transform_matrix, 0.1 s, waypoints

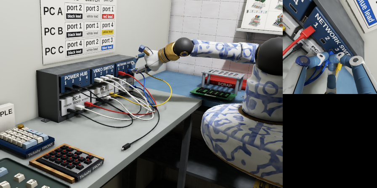R 631 -147 124, 87 5 -49, 22 -92 31, 5, tips 0 -11 147, 5 3 140, -9 11 147. Base. Camera -35 862 383, 50 -82 -29, -84 -54 6
matrix: 0.434 0.223 0.873 0.631 0.382 -0.923 0.046 -0.147 0.816 0.314 -0.486 0.124; gripper: 0.005; thumb: 0.000 -0.011 0.147; index: 0.005 0.003 0.140; middle: -0.009 0.011 0.147
base: 0.000 0.000 0.000

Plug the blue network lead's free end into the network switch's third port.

matrix: 0.429 0.231 0.873 0.640 0.397 -0.916 0.047 -0.146 0.811 0.327 -0.485 0.124; gripper: 0.006; thumb: 0.000 0.009 0.135; index: -0.006 -0.003 0.133; middle: 0.015 -0.009 0.129
